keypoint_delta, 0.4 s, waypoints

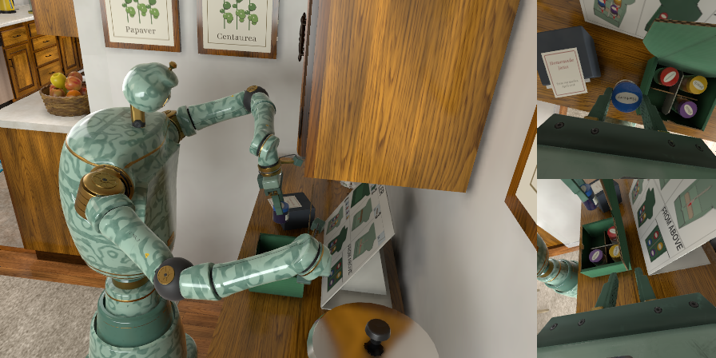R 116 696 863, 8 70 71, 99 1 -12, 30. L 63 712 1178, 26 96 0, -9 3 -100, 48. Base. Camera 859, 2 47 88, 100 -4 0

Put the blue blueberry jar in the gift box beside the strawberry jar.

R500500499500499501500499501 L475509403499499505502501485 B500500500
